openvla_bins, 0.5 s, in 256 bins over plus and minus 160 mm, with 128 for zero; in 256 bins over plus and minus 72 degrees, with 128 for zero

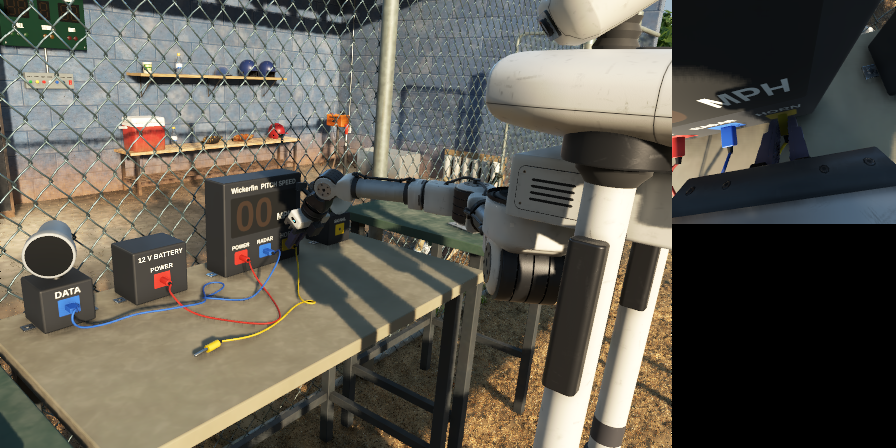R -119 50 1418, -46 66 59, 67 -18 72, 12. Base. Camera 500, 4 -96 -28

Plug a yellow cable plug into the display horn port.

128 128 128 128 128 128 63 128 128 128
